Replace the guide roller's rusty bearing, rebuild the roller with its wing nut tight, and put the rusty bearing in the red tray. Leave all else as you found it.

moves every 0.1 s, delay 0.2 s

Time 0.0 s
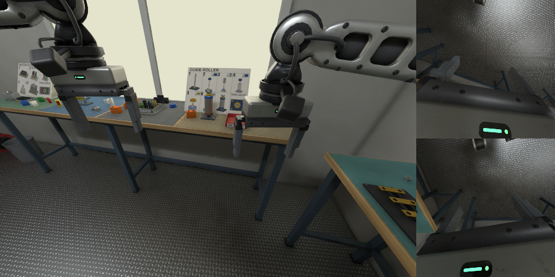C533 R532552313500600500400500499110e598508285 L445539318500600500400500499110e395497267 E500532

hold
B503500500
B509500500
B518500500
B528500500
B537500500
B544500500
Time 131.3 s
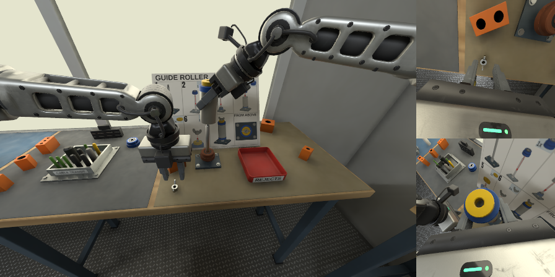C535 R498533344438571534548500587050e593507289 L477577315503600506600497501038e408512288 E500534

R553500497e533514477 L511494517516520493500
R552501496e529513477 L511494516516520493500
R553501497 L511494516515520493500
R553500497 L512494516515521493500
R553500497 L512493516515521492500
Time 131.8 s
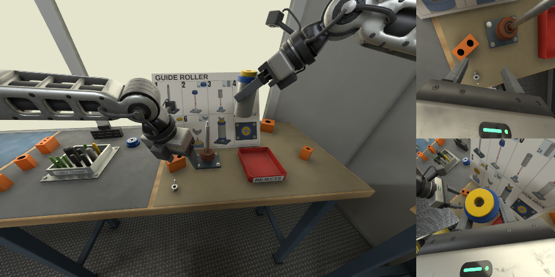C535 R524529343438571534549500587050e609512277 L483572325522593530592490463074e402513285 E500534

R553501497 L511493515515520492500
R552500497 L511493515515519493500
R552500497 L510494513513518494500
R553500497 L508495510511515495500
R552500497e509506482 L504497506507508497500
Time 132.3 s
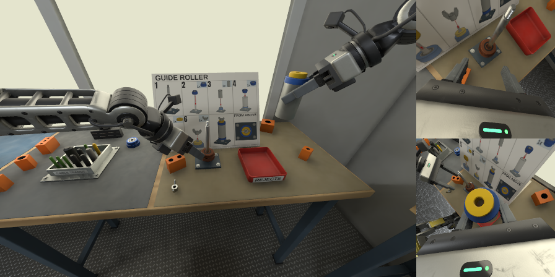C535 R554530342438571534548500587050e621520265 L489568333548578541570495428074e396520282 E500534

R550500497e506502487
R541500497 L500500500
R529500498
R514499499
R504499500
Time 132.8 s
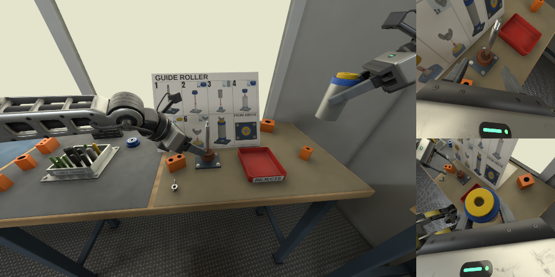C535 R581530340438570534548500587050e625523257 L491567336557571542559501419074e395523282 E500534

hold
hold
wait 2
R499499499 L500500499
hold
hold
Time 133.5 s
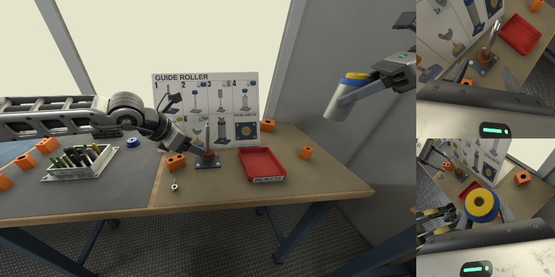C535 R584530340438571534549500587050e625523257 L491567336557571542559500419074e395523282 E500534

hold
L506508504
L513517509e513502512
L518524512
L519525513
L516522511
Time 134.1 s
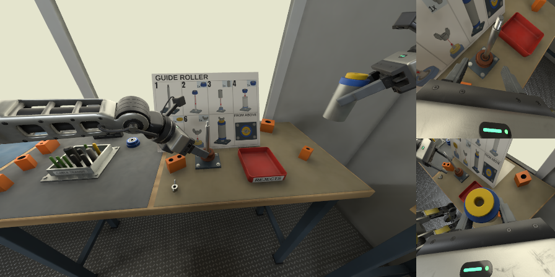C535 R584530340438571534549500587050e625523256 L494571338557571542559500419074e398524284 E500534

L511515509
L506507504
hold
L500499500
L499499500500501500460
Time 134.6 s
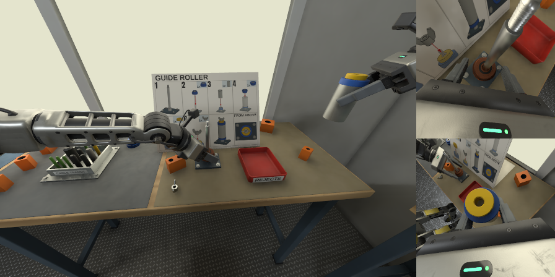C535 R584531340438571534549500587050e625523256 L501581343557571542559500419074e405529291 E500534

L499500500500500500460
L500500500500500499460
L501500499500500500490
L500498499500500500490
L500490499500500500490
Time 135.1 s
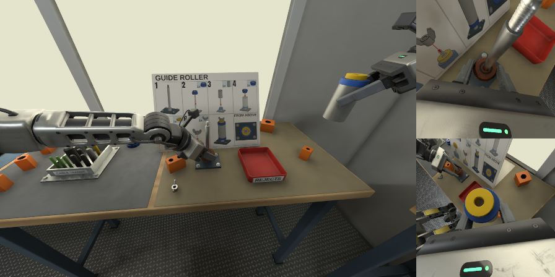C535 R584531340438571534549500587050e625523256 L501581344557571542559500419051e405529291 E500534

L501479500
L500465500
L500454500e500478496
L500448499e501474495
L501446500
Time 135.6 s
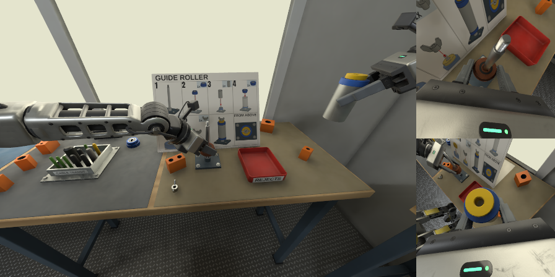C535 R584531340438571534549500587050e625523256 L501572344557571542559500419051e405525290 E500534

L503446500
L508451499
L527471496500502499500
L544495495500503500500
L552508495500503500500e541493516
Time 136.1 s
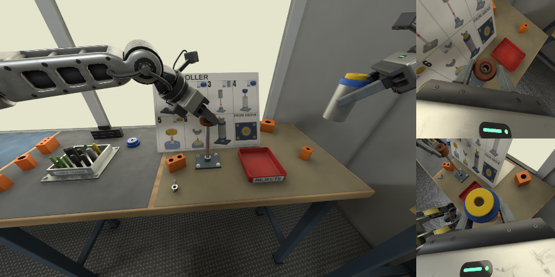C535 R584531340438571534549500587050e625523256 L502543343557571541559500419051e407512288 E500534

L553511494
L552513494501502499500
L550519494501503500500
L544528495500503500500
L536537495500502499500
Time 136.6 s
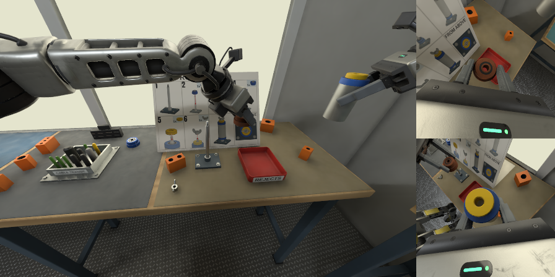C535 R584530340438571534549500587050e625523257 L529546341559571538555500416050e429509296 E500534

L524545497
L513548499500501500500
L505541499500501500500e507516504
L501530499
L499516499
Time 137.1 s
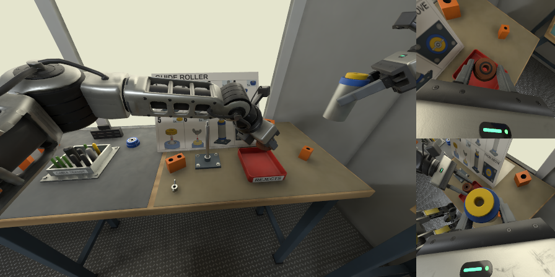C535 R584530340438571534549500587050e625523257 L547567339560571536551500414050e444519301 E500534

hold
hold
hold
hold
hold
L499507499
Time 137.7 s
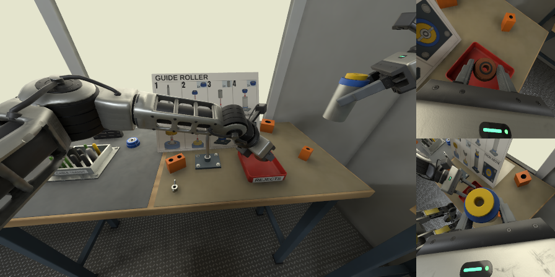C535 R584531340438571534549500587050e625523256 L547575339561571536551500414050e445522302 E500534

L498516499
L498520499
L499518500
L499514500
L500510500500500500514
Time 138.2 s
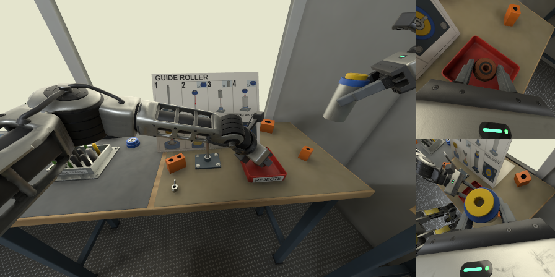C535 R584531340438571534549500587050e625523256 L546582338561571536551500414050e445525302 E500534

hold
hold
hold
L500498500
L500488500
